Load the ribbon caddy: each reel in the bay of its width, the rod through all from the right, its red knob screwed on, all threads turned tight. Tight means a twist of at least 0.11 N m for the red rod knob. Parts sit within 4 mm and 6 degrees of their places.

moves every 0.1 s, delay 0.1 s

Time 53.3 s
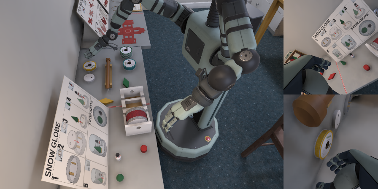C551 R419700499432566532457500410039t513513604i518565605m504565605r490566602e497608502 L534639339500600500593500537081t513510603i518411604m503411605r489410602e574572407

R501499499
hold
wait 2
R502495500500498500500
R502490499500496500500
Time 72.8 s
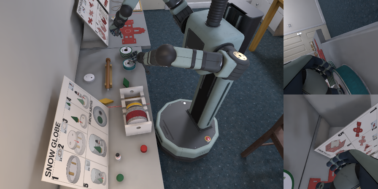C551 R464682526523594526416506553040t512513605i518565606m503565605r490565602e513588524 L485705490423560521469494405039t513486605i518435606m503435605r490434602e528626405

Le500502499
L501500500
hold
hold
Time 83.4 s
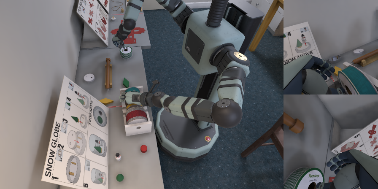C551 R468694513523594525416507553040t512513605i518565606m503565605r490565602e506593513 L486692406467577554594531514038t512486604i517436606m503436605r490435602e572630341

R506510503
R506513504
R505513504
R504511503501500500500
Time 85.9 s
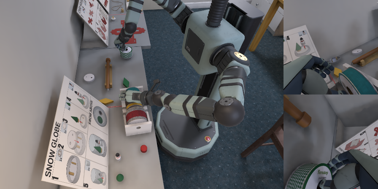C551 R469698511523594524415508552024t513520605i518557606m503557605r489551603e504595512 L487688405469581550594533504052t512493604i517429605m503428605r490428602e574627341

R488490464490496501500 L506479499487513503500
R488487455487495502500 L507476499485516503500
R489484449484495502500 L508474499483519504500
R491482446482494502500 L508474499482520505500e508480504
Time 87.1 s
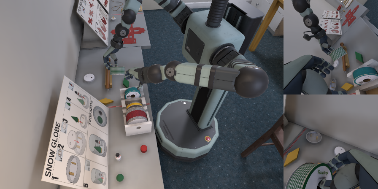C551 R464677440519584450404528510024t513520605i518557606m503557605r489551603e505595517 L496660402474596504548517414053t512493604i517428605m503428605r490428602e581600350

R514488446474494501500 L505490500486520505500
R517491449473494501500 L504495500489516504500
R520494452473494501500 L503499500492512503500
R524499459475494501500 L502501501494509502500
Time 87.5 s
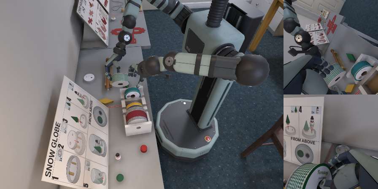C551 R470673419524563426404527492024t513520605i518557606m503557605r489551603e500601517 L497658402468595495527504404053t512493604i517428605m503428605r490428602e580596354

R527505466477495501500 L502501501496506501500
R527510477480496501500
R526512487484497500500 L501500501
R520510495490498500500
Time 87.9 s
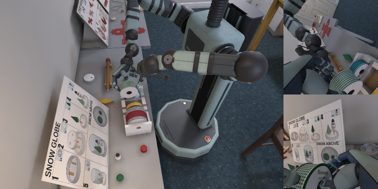C551 R481674405529537412405521478024t513520605i518557606m503557605r489551603e493615514 L497658402467594493519500402053t512493604i517428605m503428605r490428602e579594356

R513508500494499500500
R506504501
hold
hold
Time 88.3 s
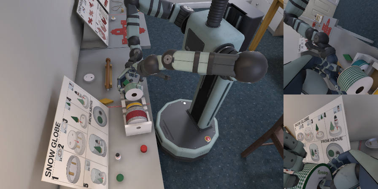C551 R486677405530530410405519475024t513520605i518557606m503557605r489551603e491622514 L497658402467594493519500402053t512493604i517428605m503428605r490428602e579594356

Rt500512497r500498499 L500502500499500500500
L499506499498499500500
L498510499498499500500
L497512499498499500500
L496512499
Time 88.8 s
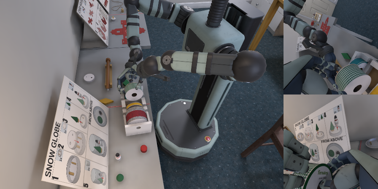C551 R486677405530530410405519475024t512520605i518557606m503557605r489551602e491622514 L496661402467594491520498402053t512493604i517428605m503428605r490428602e578594356

L497510499
L499507500
L500503500
L500501501
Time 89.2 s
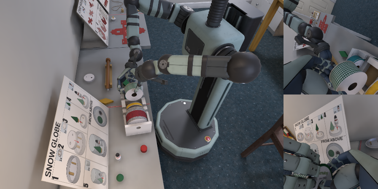C551 R485677405530530410405519475024t512520604i518557606m503557605r489551602e491622514 L495665401467594490521497402053t512493604i517428605m503428605r490428602e575595356

hold
hold
hold
Lt500496500i500503500m500503500r500503500
Lt500492500i500507500m500507500r500507500
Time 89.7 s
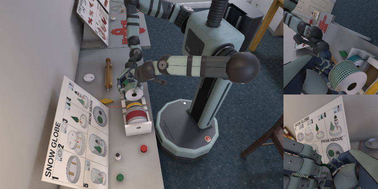C551 R486677405530530410405519475024t512520604i518557606m503557605r489551602e491622514 L494666401467594490521497402052t512493604i517428605m503428605r490428602e575595357

Lt500494500i500510500m500510500r500510500
L501499500499501500500t500495500i500505500m500505500r500505500
Lt500496500i500499500m500505500r500505500
L501499500500499500500t500499500i500502500m501500500r500504500
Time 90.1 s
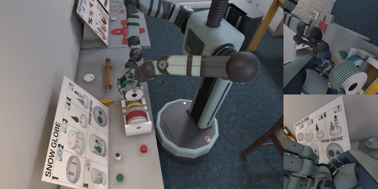C551 R486677405530531410405519475024t512520605i518557606m503557605r489550602e491622514 L494666401467594489520496402039t513487604i517435605m503435605r490436602e575595357

Lt500495499i500505499m500501499r500504500
Lt500492499i500508499m500503499
hold
Lt501491499i500507499m500504500r500501500
Rt500509498i500494498m500497499
Rt500503500i500498500m500499500r501500500 Lr500501500
Rt500499500i500501500m500501500r500501500
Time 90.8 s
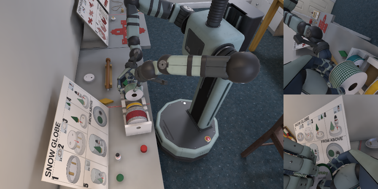C551 R486677405530531410405519475026t513519605i518558606m503557605r490550602e491622514 L494666401467594489521496402037t513485604i518436605m503436605r490442602e575595357

hold
Ri500501500m500501500r500501500
Rt500499500i500501500m500501500r500502500
Rt500497500i500503500m500503500r500504500
Rt500494500i500506500m500506500r500508500
Rt500496500r500509500
R501499502t500498500r500509500
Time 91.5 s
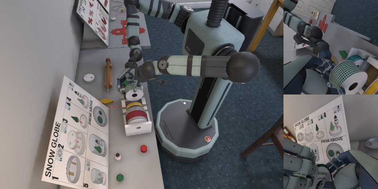C551 R486677405530530410405519475034t512516605i518562606m503561605r489555602e491622514 L494666401467594489521496402037t513485604i518436605m503436605r490442602e575595357

R501499504
R500498508t500501500
R499497511i500499500
R498496515
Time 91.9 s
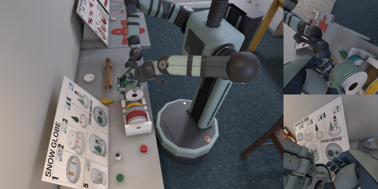C551 R485677406530530410405519475038t512514605i518565606m503564605r489564602e491622516 L494666401467594489521496402037t513485604i518436605m503436605r490442602e575595357

R498496518
R497495521
R497495521
R498496517
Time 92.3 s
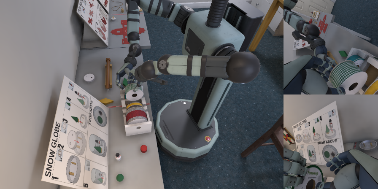C551 R484675414530530410405519475037t512514605i518564606m503564605r489564602e493621524 L494666401467594489521496402037t513485604i518436605m503436605r490442602e575595357

R499497512
R500498506
hold
hold
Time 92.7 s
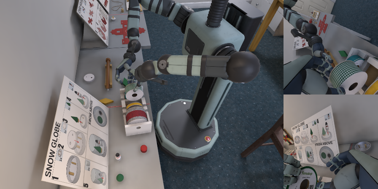C551 R483674419530530410405519475037t512514605i518564606m503564605r489564602e494621529 L494666401467594489521496402037t513485604i518436605m503436605r490442602e575595357

L501503501
L501508502
L500515502500501501500
L499521502501501501500
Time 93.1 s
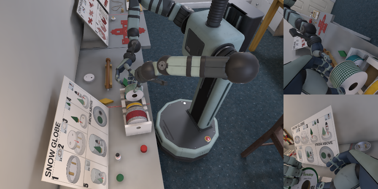C551 R483674419530530410405519475037t512514605i518564606m503564605r489564602e494621529 L494668401467594489521496402037t513485604i518436605m503436605r490442602e573596356

L499522502501501500500
L500519501e489512496
Re499504501 L500513501
L501508501
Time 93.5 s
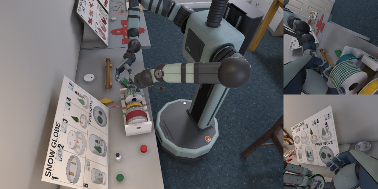C551 R483674419530530410405520475037t512514605i518564606m503564605r489564602e494621529 L493677402467594490520497402037t513485604i518436605m503436605r490442602e570600355

L501503501
hold
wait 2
L501500500
L501501500500501500500
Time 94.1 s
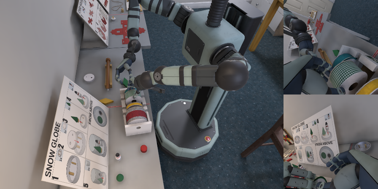C551 R483674419530530410405519475037t512514605i518564606m503564605r489564602e494622530 L493679402467594490520497402037t513485604i518436605m503436605r490442602e569601355

L501503500
L501504500
L501504500
L501504501
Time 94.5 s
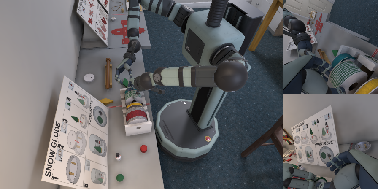C551 R483674419530530410405519475037t512514605i518564606m503564605r489564602e494622530 L493680402467594491519497402037t513485604i518436605m503436605r490442602e569602355

L501505501
L501505500
L501505500
L501505500
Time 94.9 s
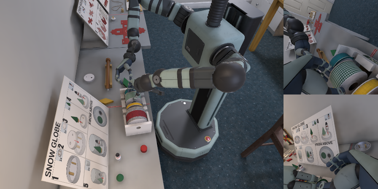C551 R483674419530530410405519475037t512514605i518564606m503564605r489564602e494622530 L493683402467594491519497402037t513485604i518436605m503436605r490442602e568603355

L501505500
L501505501
L501504501
L501503500
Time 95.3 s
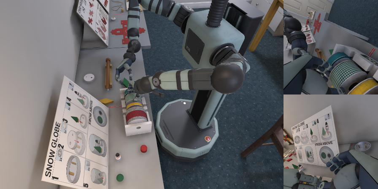C551 R483674419530530410405519475037t512514605i518564606m503564605r489564602e494622530 L493685402467594491519497402037t513485604i518436605m503436605r490442602e567604354

L501502500
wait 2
Lt500493499i500505500m500503499
Lt500498500i500502500m500501500
Lt500501500i500499500m500499500
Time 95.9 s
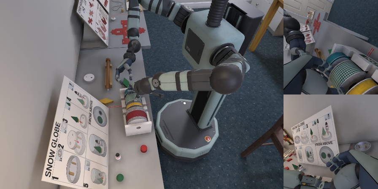C551 R483674419530530410405519475037t512514605i518564606m503564605r489564602e494622530 L493686402467594491519497402037t513485604i518436605m503436605r490442602e566604354

Lr500499500
Lt500501500i500499500m500499500r500498500
Li500499500m500499500
L502498501t500503500i500497500m500496500r500497500
L503495501r500497500
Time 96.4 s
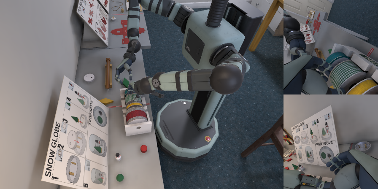C551 R483674419530530410405519475037t512514605i518564606m503564605r489564602e494622530 L493686402467594491519497402040t512488604i518435605m503435605r490440602e566604354

L504491501t500502500
L505488501r500496500
L505487501m500501500r500494500
L505489501m500501500
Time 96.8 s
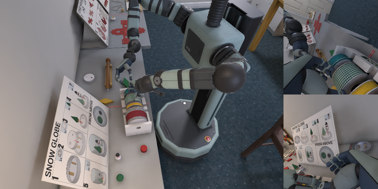C551 R483674419530530410405520475037t512514605i518564606m503564605r489564602e494622530 L494683402467594491519497402046t512490604i518432605m503431605r490437602e568603354

L503493501
hold
hold
Lt500499500
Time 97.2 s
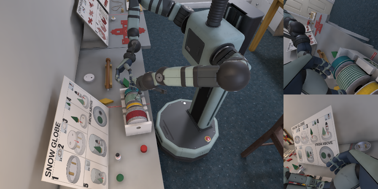C551 R483674419530530410405519475037t512514605i518564606m503564605r489564602e494622530 L495680402467594491519497402046t512490604i518432605m503432605r490432602e570601354

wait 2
Lt500501500i500499500
Lt500505501i500494501m500497500r500505499
Lt500512501i501489501m501490501r500520490
Lt500517499i502483499m502483500r502533471
Lt500515498i502485498m502483500r502527459
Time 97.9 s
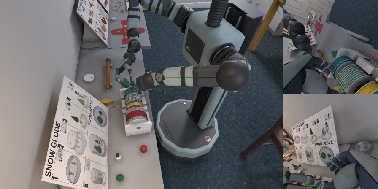C551 R483674419530530410405520475037t512514605i518564606m503564605r489564602e494622530 L495680402467594491519497402062t512498606i518423607m504425606r489447596e570601354

Lm501488499
hold
Lr500500493
Lr500499496
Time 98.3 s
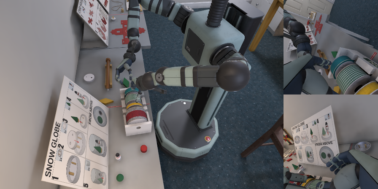C551 R483674419530530410405519475037t512514605i518564606m503564605r489564602e494622530 L495680402467594491519497402081t512510603i520411604m505410605r491467559e570601354

R501498501i500501500r500501500 L502498500501499500500t500493501i500503501m500504500
R500495503502500501500 L502494500501497500500t500490501i500507501m500507500
R498493506505500502500 L502488499501495500500t500489501i500510501m500510500
R496491510508500503500 L503484497501492499500t500490500i500510500m500510500
